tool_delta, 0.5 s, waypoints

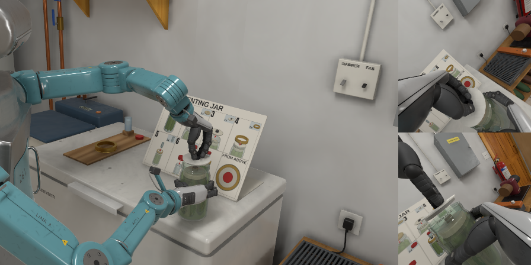R 25 562 1079, 3 20 98, 100 0 -3, 87, tips 15 -5 125, 21 96 125, 5 97 126. L 30 465 1078, 0 100 0, -70 0 -72, 13, tips 15 -31 125, 22 -57 125, 5 -59 125. Base. Camera 667, 2 35 94, 100 -7 0

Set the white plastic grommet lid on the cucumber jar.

R500500500500500500485t500531502i499471500m501487500 L498500514500500500487t501489497i499506498m500507497
